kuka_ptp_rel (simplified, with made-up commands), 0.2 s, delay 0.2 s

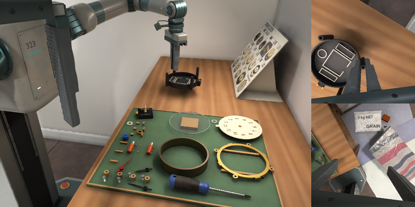R joints 151 71 -116 105 -63 116 -109, 427 -487 349, 0 0 -100, -58 -82 0, 128. L joints 116 74 -114 119 -84 89 -100, 476 442 96, 0 1 -100, -60 80 1, 12. Torso joints 617. Base. Camera 626 -665 508, -19 86 -48, 98 21 0

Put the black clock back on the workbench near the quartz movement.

L: PTP_REL {A1 -2.31, A2 -2.89, A3 0.73, A4 3.57, A5 -1.11, A6 -2.51, A7 2.94}
L: GRIP(0.1)
